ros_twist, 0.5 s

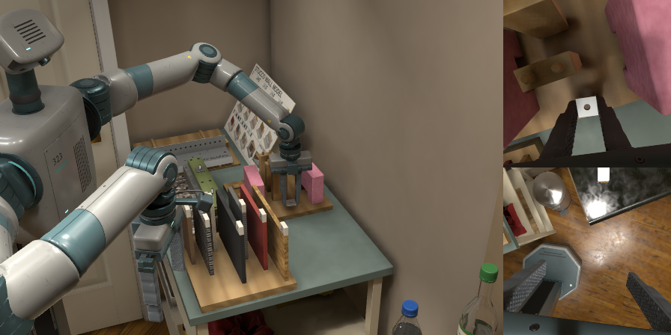R 439 -282 379, 0 0 -100, 0 -100 0, 128. L 558 533 53, 0 0 -100, 95 32 0, 31. Base. Camera 785 -1100 1146, -18 84 -51, 98 19 -4

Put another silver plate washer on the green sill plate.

right_twist: {linear: {x: 0.000, y: 0.000, z: 0.000}, angular: {x: 0.00, y: 0.00, z: 0.00}}
right_gripper: {position: 0.128}
left_twist: {linear: {x: -0.114, y: -0.017, z: 0.179}, angular: {x: 0.00, y: -0.02, z: 0.15}}
left_gripper: {position: 0.000}
cmd_vel: {linear: {x: 0.000, y: 0.000}, angular: {z: 0.000}}
